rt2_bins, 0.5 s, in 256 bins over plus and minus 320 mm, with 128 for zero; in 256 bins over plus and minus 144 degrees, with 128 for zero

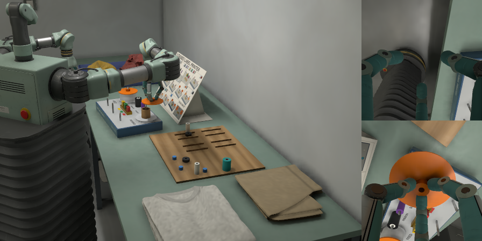R 546 -248 169, 1 -2 -100, -70 71 -3, 18, tips 0 -18 146, 15 9 145, -14 8 146. L 596 272 156, 0 0 -100, 96 -26 0, 61, tips 0 39 146, 33 -19 146, -34 -19 146. Base. Camera -1123 -1146 866, 84 38 -40, 41 -91 0

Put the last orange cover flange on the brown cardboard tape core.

0 129 135 125 128 128 128 250 128 128 128 128 128 128 128 128 128 128 128 128 128 128 128 144 128 128 128 128 128 128 128 128 128 128 128 128
